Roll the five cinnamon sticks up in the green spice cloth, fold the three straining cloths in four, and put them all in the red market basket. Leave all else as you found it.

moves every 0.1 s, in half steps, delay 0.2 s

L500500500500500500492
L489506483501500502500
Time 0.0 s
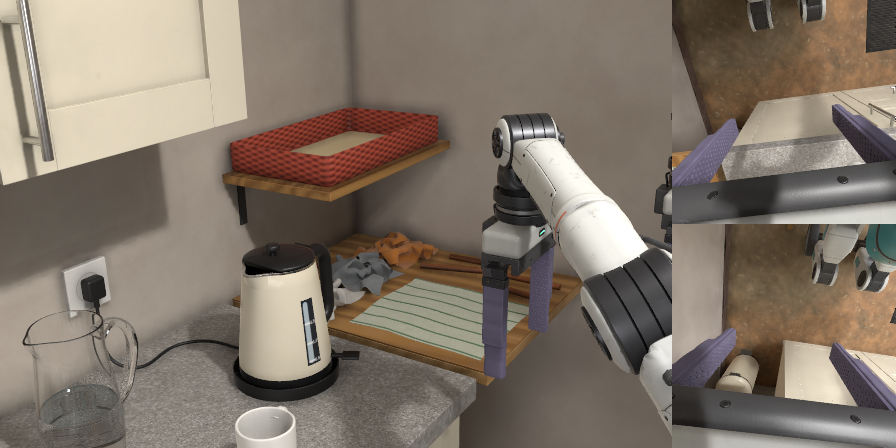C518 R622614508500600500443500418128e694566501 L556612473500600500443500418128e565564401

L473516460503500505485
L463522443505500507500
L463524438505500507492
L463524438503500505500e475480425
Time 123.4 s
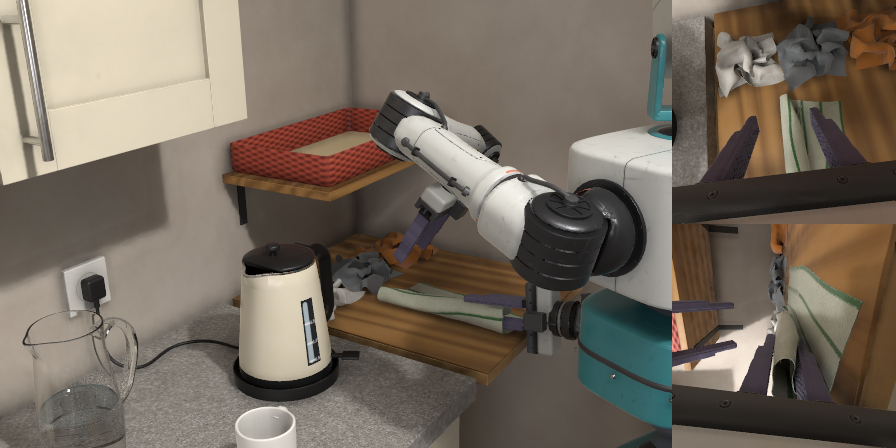C518 R559652593420511558500598481025e683647526 L533630609456584532560500580070e526550526

R503498505474504525500
R504500502473504524500
R505500504473504524500
R505500507474502525500
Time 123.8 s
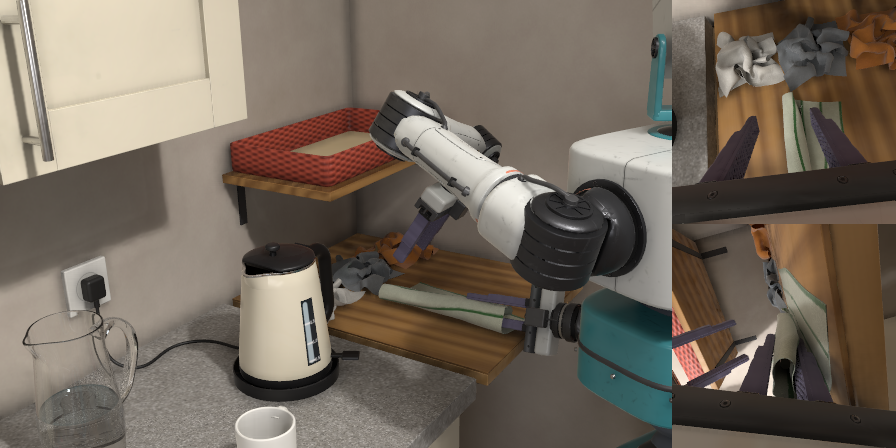C518 R560652594419508559481590462025e680647519 L533630609456584532560500580070e526550526

R503500505474502525500e499498498
R503500505473502524500
R503500505470502523500
R503500505470502523500
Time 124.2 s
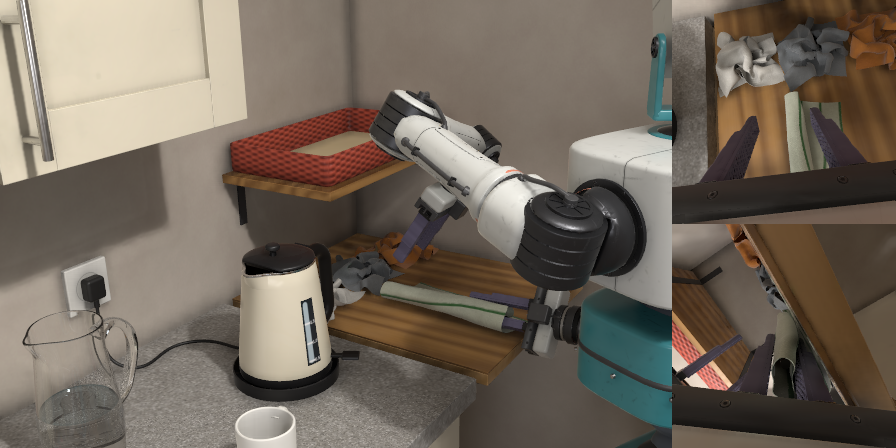C518 R560652595419505559466577447025e679647516 L533630609456584532560500580070e526550526

R503500505473502524500
R505500507471502522500
R505500507471502522500
R503498505471500522500
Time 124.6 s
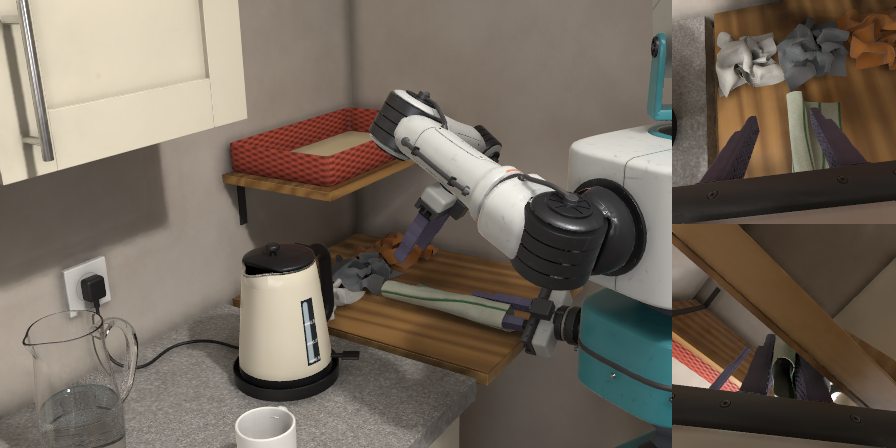C518 R561653596419504559452553431025e678647515 L533630609456584532560500580070e526550526

R503500505470500523500
R503498505469502521500
R505500507470502520500
R505500507470502520500
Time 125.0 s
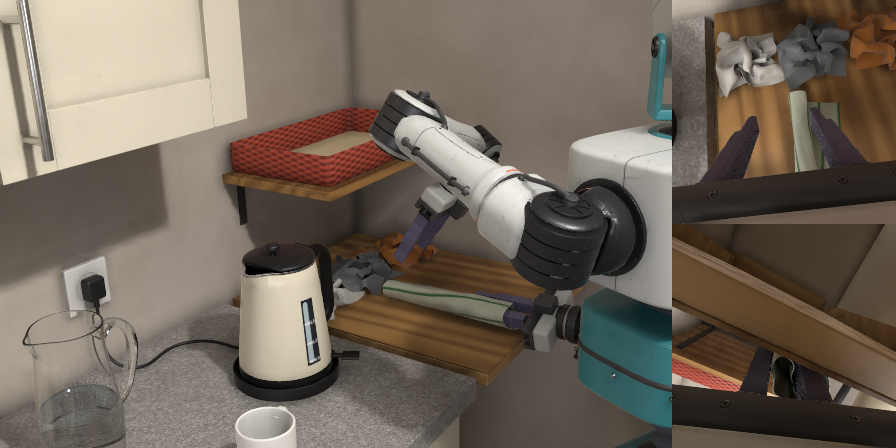C518 R562653597419504559444527422025e679647515 L533630609456584532560500580070e526550526

R505500507471500522500
R503498505471500522500
R503500505471502522500
R505498507471502522500
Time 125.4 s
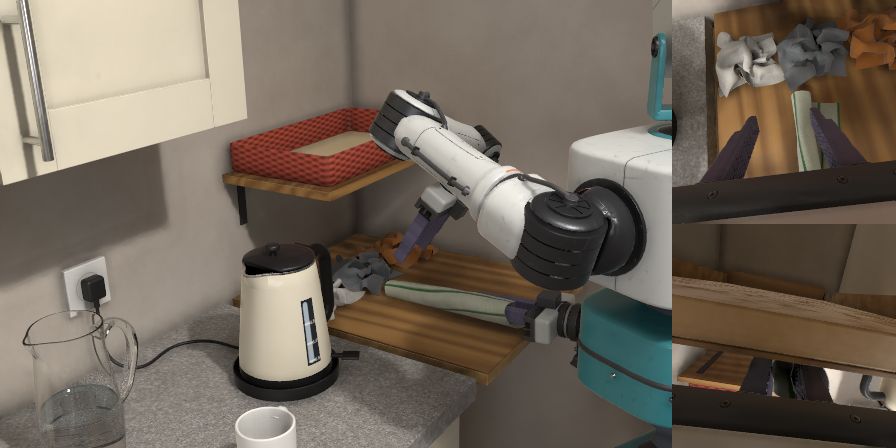C518 R563652598419504559441499419025e679647516 L533630609456584532560500580070e526550526

R503500505471502522500
R503500505473500521500
R502500503482500512500
hold
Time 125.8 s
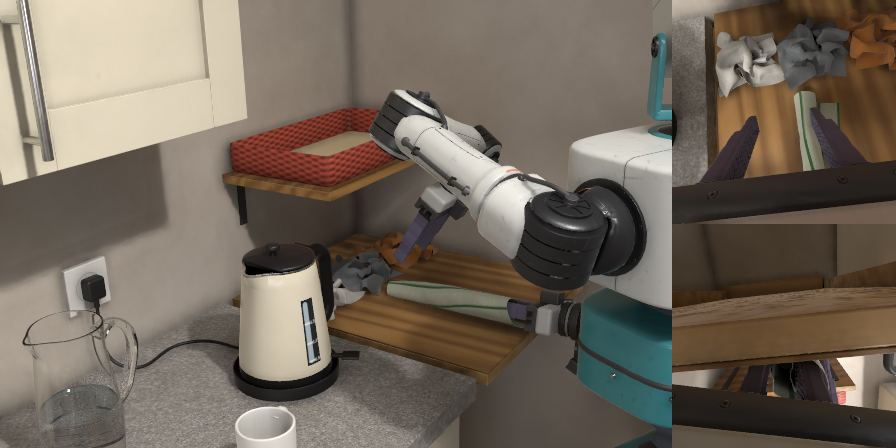C518 R564652600419503559443472423025e679647516 L533630609456584532560500580070e526550526

hold
hold
hold
hold
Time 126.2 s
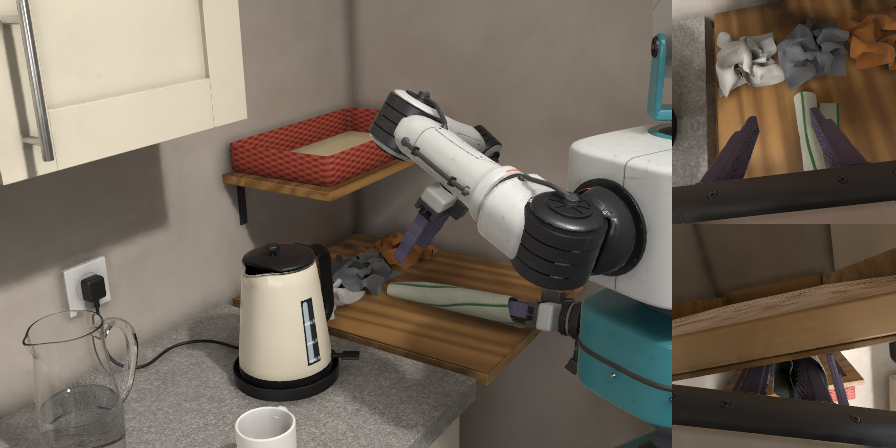C518 R564652600419504559444466425025e680647517 L533630609456584532560500580070e526550526

hold
hold
hold
hold
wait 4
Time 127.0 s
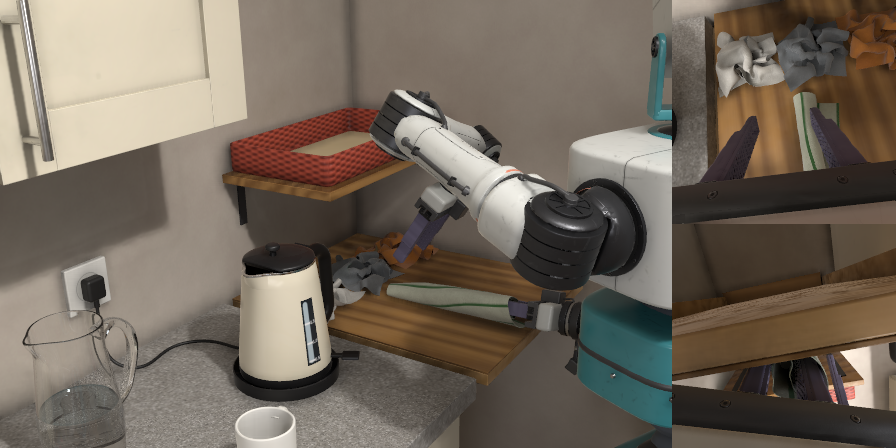C518 R564652600419504559444466425025e680647517 L533630609456584532560500580070e526550526

hold
hold
hold
hold
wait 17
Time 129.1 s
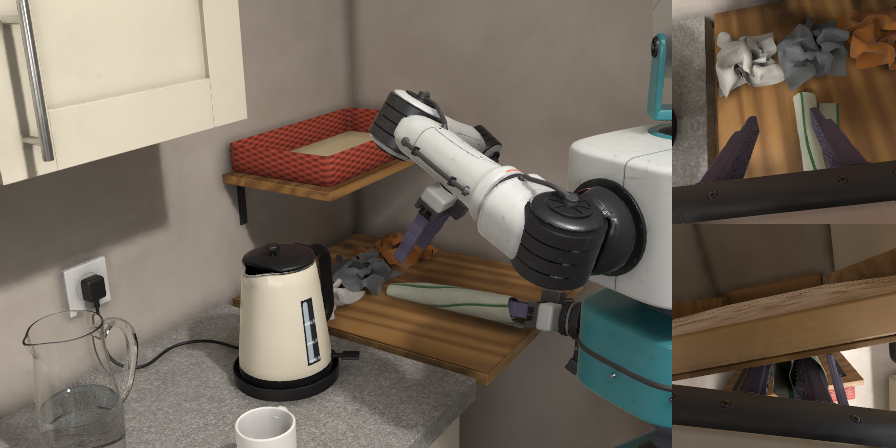C518 R564652600419504559444466425025e680647517 L533630609456584532560500580070e526550526

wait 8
R501500502488500511500
R503500505475502520500
R505500507470502520500
R503500505470500520500
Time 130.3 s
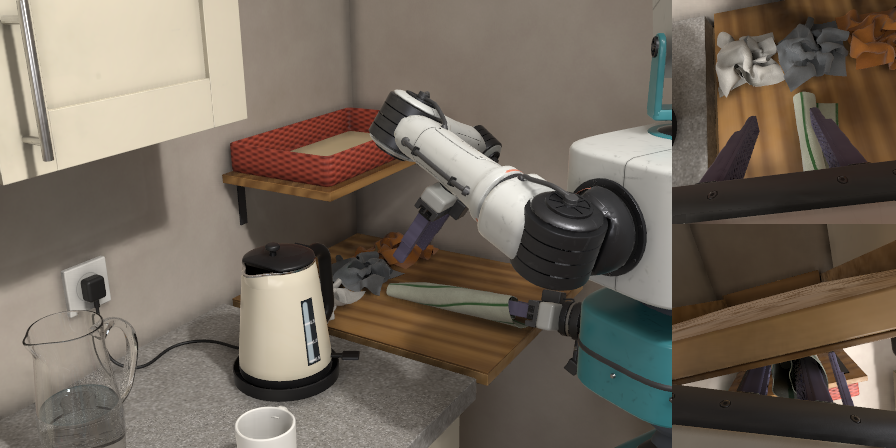C518 R564652600419503559445461426025e680647517 L533630609456584532560500580070e526550526

R505498507470500520500
R506500505470502520500
R505500504470502520500
R503500505470502520500
